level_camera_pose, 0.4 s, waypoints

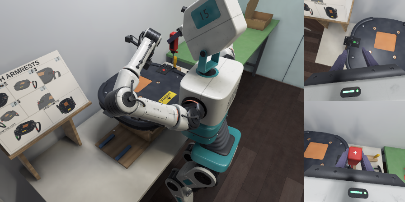R 104 571 1215, -56 71 44, 61 -1 79, 42. L -121 584 804, -43 89 14, 31 0 95, 61. Base. Camera 1057, -2 66 75, 100 3 0
R526643554444571544561499579042 L470646451457589514531500595061 B500500500

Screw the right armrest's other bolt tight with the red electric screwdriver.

R526643553444571543561500579032
